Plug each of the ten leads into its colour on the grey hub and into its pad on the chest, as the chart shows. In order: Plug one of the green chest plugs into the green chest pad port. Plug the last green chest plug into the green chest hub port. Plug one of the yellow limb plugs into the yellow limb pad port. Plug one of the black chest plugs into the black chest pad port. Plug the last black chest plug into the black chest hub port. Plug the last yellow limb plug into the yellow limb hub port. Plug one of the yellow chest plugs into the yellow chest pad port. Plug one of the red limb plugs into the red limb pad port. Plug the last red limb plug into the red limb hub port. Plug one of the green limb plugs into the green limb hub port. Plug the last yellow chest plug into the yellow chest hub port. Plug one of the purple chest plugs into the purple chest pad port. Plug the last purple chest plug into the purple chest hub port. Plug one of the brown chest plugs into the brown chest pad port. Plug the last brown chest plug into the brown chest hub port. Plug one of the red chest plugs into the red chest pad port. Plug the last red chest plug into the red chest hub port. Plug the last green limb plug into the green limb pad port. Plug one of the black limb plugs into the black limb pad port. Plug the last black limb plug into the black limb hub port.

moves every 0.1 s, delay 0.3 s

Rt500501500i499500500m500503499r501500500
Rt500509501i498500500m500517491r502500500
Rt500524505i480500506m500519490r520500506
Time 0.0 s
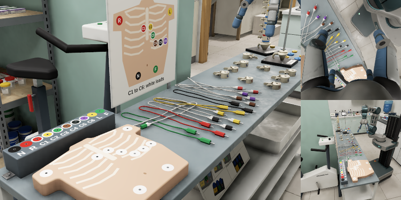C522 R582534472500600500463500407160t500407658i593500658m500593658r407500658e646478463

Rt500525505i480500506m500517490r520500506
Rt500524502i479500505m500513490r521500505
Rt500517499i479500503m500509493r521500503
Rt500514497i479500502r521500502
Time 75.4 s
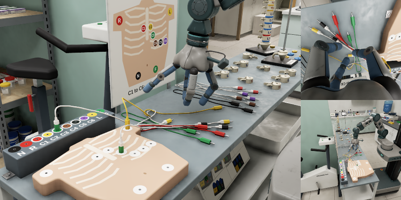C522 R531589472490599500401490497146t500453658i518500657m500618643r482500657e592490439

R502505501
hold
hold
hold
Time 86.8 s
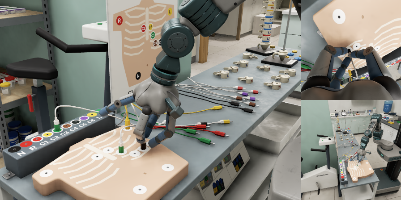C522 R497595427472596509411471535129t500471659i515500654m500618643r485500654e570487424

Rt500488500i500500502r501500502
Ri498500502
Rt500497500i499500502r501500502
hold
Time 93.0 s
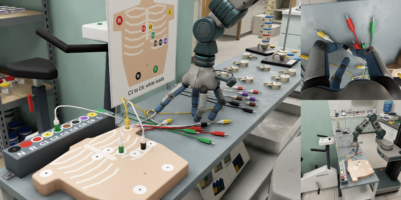C522 R536605475493600499400493496147t500453658i518500658m500618643r482500657e583490447

R499504500
R499502500
hold
hold
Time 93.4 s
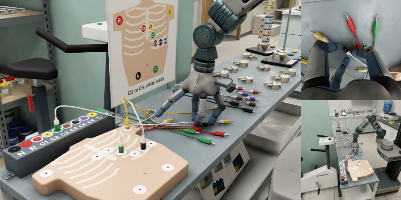C522 R536608475493600499400493496147t500453658i518500658m500618643r482500657e583492447

Ri495500500r505500500
Ri489500495r511500495
Ri489500495r511500495
Ri489500494r511500494
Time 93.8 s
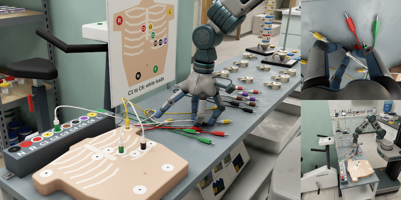C522 R536608475493600500400493496147t500453658i518500658m500618643r482500657e583492447

Ri489500494r511500494
hold
Rr510500494
Rt500501500i490500494
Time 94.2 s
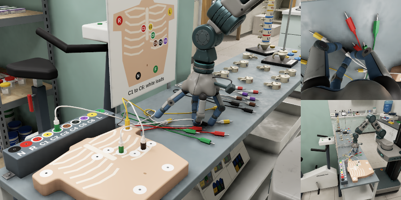C522 R536608475493600500400493496147t500453658i510500655m500618643r490500655e583492447

Rt500501499
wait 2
R500489500t500500501
R500477500t500499502
R501470500t500499501
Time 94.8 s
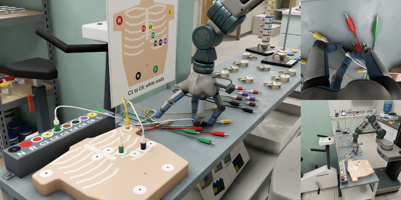C522 R536608475493600500400493496146t500453657i510500655m500618643r490500654e583492447

R500472500
R500482500
hold
hold
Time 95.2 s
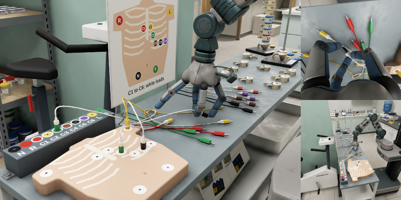C522 R536597475492600500400492496147t500452658i510500655m500618643r490500654e587487444

hold
Rt500505500
Rt500511502
Rt500511502
Rt500509503
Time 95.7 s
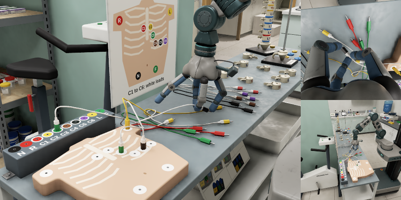C522 R536596475492600500400492496147t500452658i510500655m500618643r490500654e588487443

Rt500511502
Rt500513501
Rt500516498
Rt500511498
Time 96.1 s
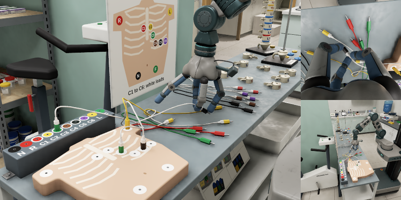C522 R536596475492600500400492496138t500462661i510500655m500618643r490500654e588487443

hold
hold
R492489498500502502500
R482478496500504504500
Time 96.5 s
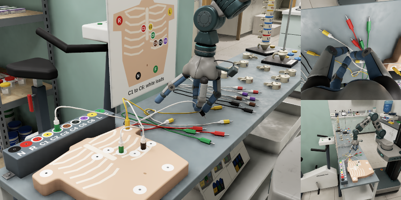C522 R536596475492600500400492496125t500474661i510500655m500618643r490500654e588487443

R472469494501506507500
R466466493501507508500
R461467491500507509500
R457471490500507510500
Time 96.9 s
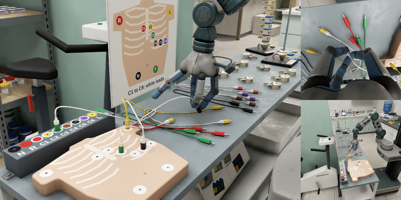C522 R531590474488599500401488500125t500475661i510500655m500618643r490500654e589484441

R454477489501507510500
R452481489502507510500
R450486489502507509500
R449491488502507509500
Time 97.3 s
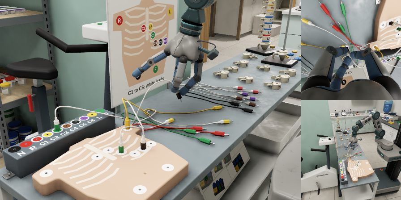C522 R513576470475597503404475510125t500475661i510500655m500618643r490500654e587483438

R448494488502507510500
R449496488503507510500e476509495
R449496488503507509500
R449496488503507509500
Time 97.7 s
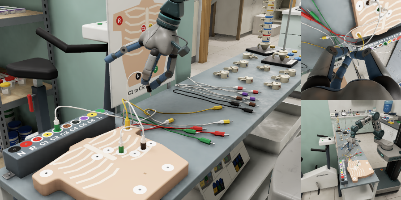C522 R495571466465593508408464518125t500475661i510500655m500618643r490500654e580483437

R448497488504507509500
R449498488504507508500
R452503489504507508500
R458511491504507508500
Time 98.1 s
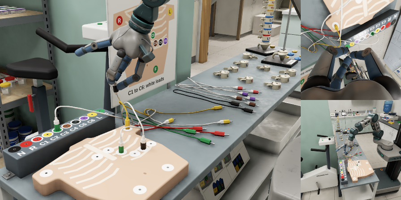C522 R470569460453587516417450527125t500475661i510500655m500618643r490500654e565488434

R471521494503505506500
R484527497
R494530499
R499527500
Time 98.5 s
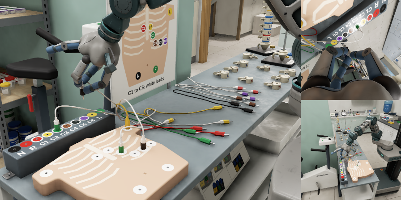C522 R451571455446580525426441532125t500475661i510500655m500618643r490500654e551494430

R501516500
R501506500
hold
hold
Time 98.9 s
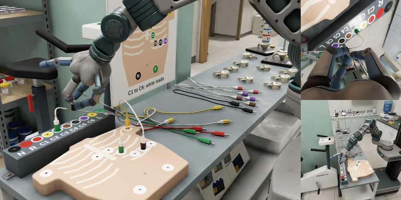C522 R448583455445580526427439533125t500475661i510500655m500618643r490500654e546498429

hold
R503496496
R506493491
R506497490
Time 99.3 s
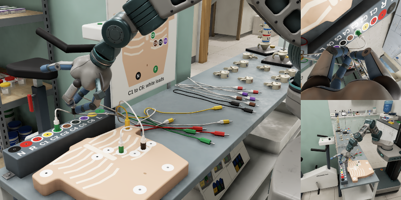C522 R448584455445579526427439532125t500475661i510500655m500618643r490500654e546498429

R505504493
R501508498
R498508504
R495505508e496507504
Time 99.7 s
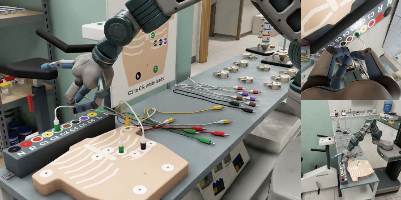C522 R450582451445579526428439532125t500475661i510500655m500618643r490500654e548496428

R495502510e498506505
R497500507e497505504
hold
hold
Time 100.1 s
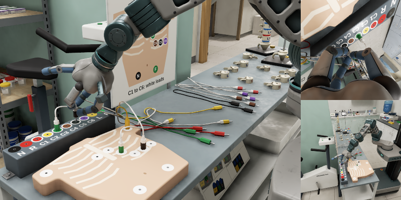C522 R449585453445579526427439532125t500475661i510500655m500618643r490500654e547498429

R499500500
hold
hold
R500501501498499498500
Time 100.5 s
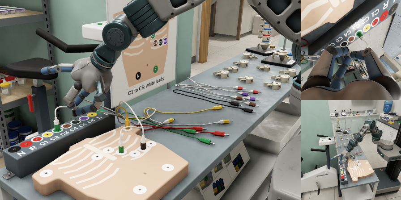C522 R448585454445580526427439532125t500475661i510500655m500618643r490500654e546499430

R500502501496499496500
R500504501
R499506500
R500506499
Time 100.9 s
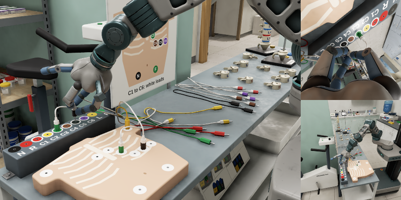C522 R448585455447581524426441533125t500475661i510500655m500618643r490500654e546499431

R500506500
R501505500499500500500
hold
R500503501
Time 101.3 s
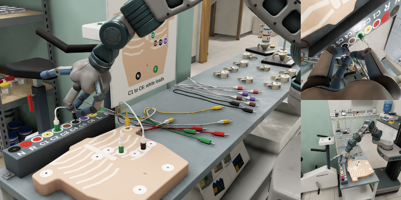C522 R448587455448582523425443534124t500475661i510500654m500618643r490500654e545500431

hold
R500503500500500499500
R499503500497500494500
R498503501494499487500
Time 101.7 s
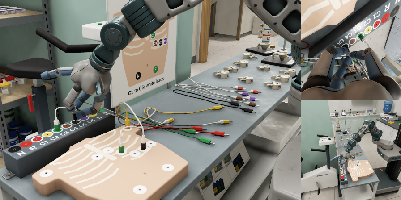C522 R448588455448582522425443534124t500475661i510500654m500618643r491500654e545500431

R498504502492499482500
R499505501492500481500
R499507500494500486500
R499511500497500493500
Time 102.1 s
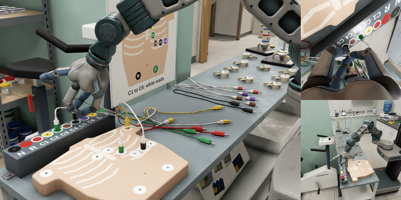C522 R448588455457589517419454537123t500476661i510500654m500618643r491500654e539501433

R500513501499500497500
R501515501
R501515500
R502513500
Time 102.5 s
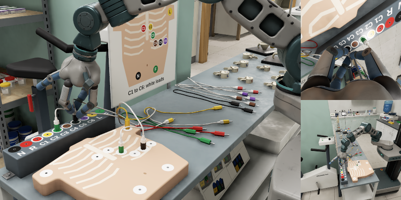C522 R447589455472595511413470539123t500477660i509500654m500618643r491500653e532505434

R503504500
R503499500
R503499499
hold
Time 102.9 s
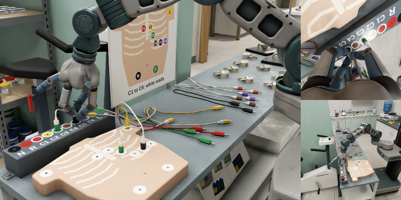C522 R447591455472595511413470539123t500477660i509500653m500618643r491500653e532505434

R502500500
R502500500
hold
Rt500491498i506500500r494500500
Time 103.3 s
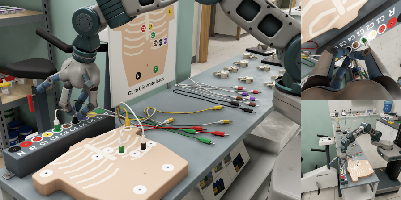C522 R447590455473596511413471539122t500477660i509500654m500618643r491500654e532505434

hold
Rt500492497i506500500r494500500
Rt500488499i506500500r494500500
Rt500486499i505500501r493500502
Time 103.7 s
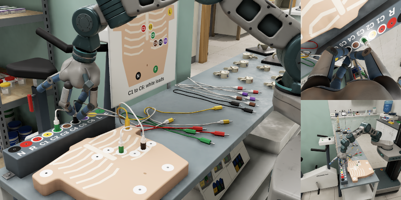C522 R448590455473596511413471539126t500473659i511500654m500618643r489500653e532504434

Rt500486500i503500502r496500503
Ri500500502r500500502
Ri498500502r502500502
Ri499500502r501500502
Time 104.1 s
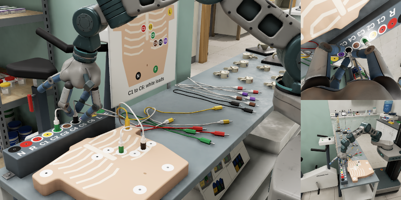C522 R448590455473596511413471539141t500458658i518500654m500618643r482500654e532504434

hold
hold
hold
hold
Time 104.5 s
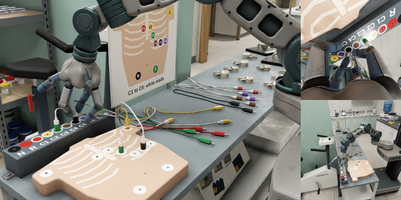C522 R448590455473596511413471539147t500453658i517500657m500618643r482500657e532504434

hold
hold
hold
hold
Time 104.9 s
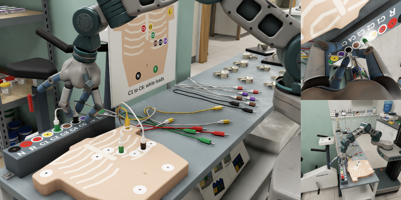C522 R448590455473596511413471539147t500453658i518500657m500618643r482500658e532504434

R500487500e504501499
R500473500
R504463500
R509461500500499500500
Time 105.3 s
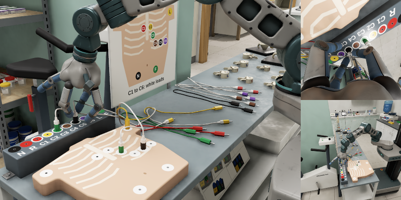C522 R448590455473596511413471539147t500453658i518500657m500618643r482500658e533504434

R525470501499496499500
R541482502499492498500
R550491503499490497500
R553495501499489497500
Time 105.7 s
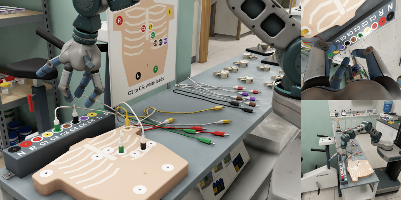C522 R451575455473596511412471538147t500453658i518500657m500618643r482500658e540498434

R553497500499489497500
R554497501499490497500
R554498503499490496500
R553499505499489496500
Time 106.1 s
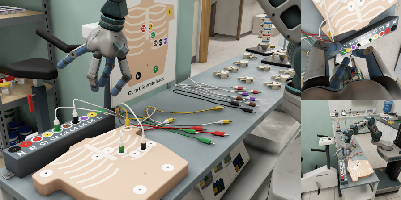C522 R472571456475597506407474525147t500453658i518500657m500618643r482500658e559489436

R552501509499489497500
R551503513499489497500
R550507518500489496500
R547510522500489496500
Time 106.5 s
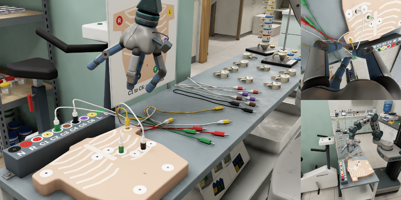C522 R494570458478597502403478511147t500453658i518500657m500618643r482500658e576484436

R543513527500490496500
R540514531500490497500e516505511
R538516534500490497500
R537517535500490497500
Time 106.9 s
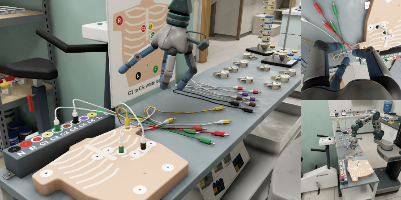C522 R515573466482598499402482495147t500453658i518500657m500618643r482500658e587482438

R535518536500490497500
R535517536501490497500
R536517535502491498500
R536517535502491498500
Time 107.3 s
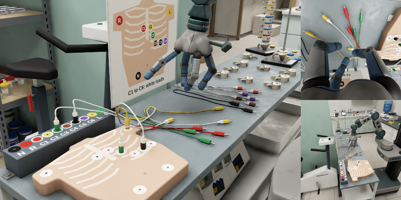C522 R531580481486599496403486480147t500453658i518500657m500618643r482500658e592485445

R536517535501490497500
R534517534501490497500
R526518526501493498500
R516518516501496499500
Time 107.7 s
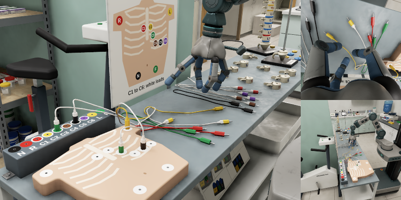C522 R546587496490599496407489466147t500453658i518500657m500618643r482500658e595489452

R507511507
hold
hold
R499500499
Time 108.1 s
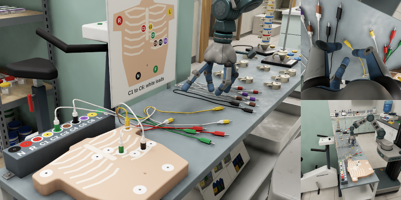C522 R555595506493600496410492457147t500453658i518500657m500618643r482500658e595493458

hold
hold
hold
R499500500
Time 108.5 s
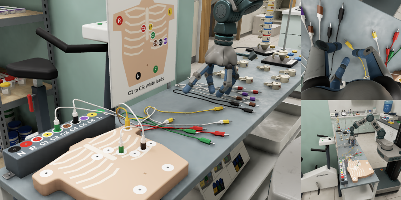C522 R555595506493600496410492457147t500453658i518500657m500618643r482500658e595493458

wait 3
R499510498500503500500e500504500
R498519496500506500500e498507502
R498523496500507500500e496508504
R499520497501507500500
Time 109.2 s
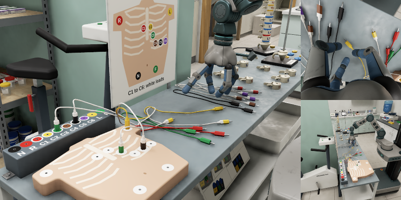C522 R555596506493600496410492458147t500453658i518500657m500618643r482500658e595493458

R499515498
R499510499
R500507499
R500506500
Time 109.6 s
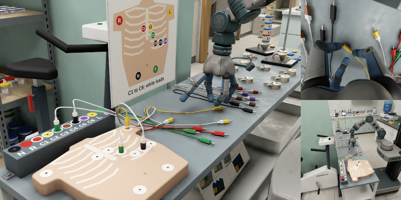C522 R554605504493600498406492467147t500453658i518500657m500618643r482500658e593496460

R500504500
hold
Rt500501500
hold
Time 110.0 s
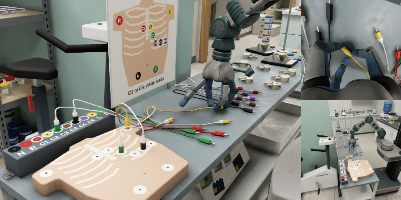C522 R554608504493600498406492467147t500453658i518500657m500618643r482500658e592497461

hold
Ri489500495r511500495
hold
Rt500499500i489500495r511500495
Ri489500494r511500494
Ri489500494
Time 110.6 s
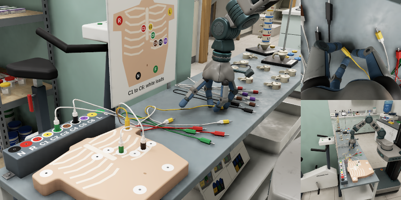C522 R554608504493600498406493467146t500453658i513500656m500618643r486500656e592497460

Ri490500494
Rr510500494
Rt500501500
hold
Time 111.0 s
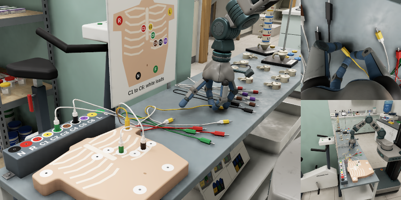C522 R554608504493600498406492467147t500452658i510500654m500618643r490500655e592497460

Rt500502500
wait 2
R500489500t500499500
R500477500
R500470500
R500471500
R500482500
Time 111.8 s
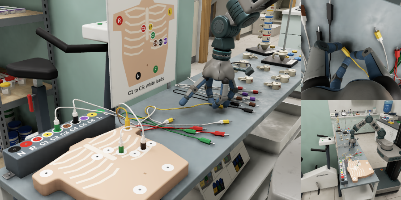C522 R554603504493600498406492467146t500453658i510500654m500618643r490500655e594495459

hold
hold
hold
hold
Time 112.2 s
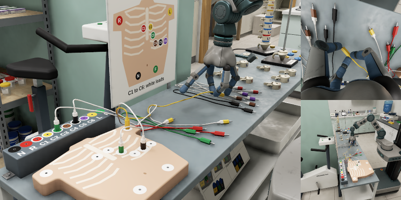C522 R554595504493600498406492467147t500452658i510500654m500618643r490500655e595492456

Rt500514501
Rt500511503
Rt500510503
Rt500510502
